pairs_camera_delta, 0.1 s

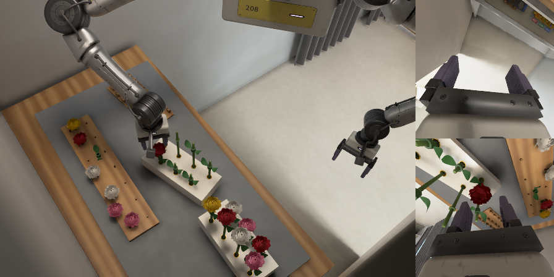R -169 9 1296, -2 54 84, -97 19 -14, 55. L 470 83 1351, -23 73 65, -79 -53 31, 94. Base. Camera 2131, 2 -54 -84

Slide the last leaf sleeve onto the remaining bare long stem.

R: position x=-43 y=-10 z=+2 rotation rx=+0.0 ry=-1.0 rz=-1.5 grip=-5 | L: position x=+0 y=+0 z=+0 | base forward=+0 left=+0 turn_left=+0.0
